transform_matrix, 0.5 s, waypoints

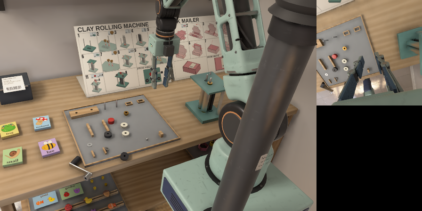R 514 -53 161, 0 0 -100, -7 -100 0, 36. Base. Camera -280 430 698, 70 -43 -57, -47 -88 9
matrix: 0.998 -0.070 -0.004 0.514 -0.070 -0.998 -0.005 -0.053 -0.004 0.005 -1.000 0.161; gripper: 0.036
base: 0.000 0.000 0.000

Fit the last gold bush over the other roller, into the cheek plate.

matrix: 0.996 -0.084 -0.001 0.550 -0.084 -0.996 -0.003 0.056 -0.001 0.003 -1.000 0.076
